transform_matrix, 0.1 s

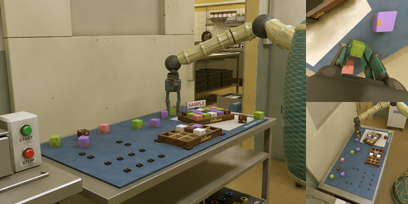R 848 -411 52, 1 0 -100, 92 40 1, 36. Camera -27 1115 427, 54 -82 -19, -84 -55 -2
matrix: -0.397 0.918 0.008 0.848 0.918 0.397 0.001 -0.411 -0.002 0.007 -1.000 0.052; gripper: 0.036

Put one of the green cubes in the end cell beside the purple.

matrix: -0.393 0.920 0.001 0.847 0.920 0.393 0.000 -0.411 -0.001 0.001 -1.000 0.065; gripper: 0.035
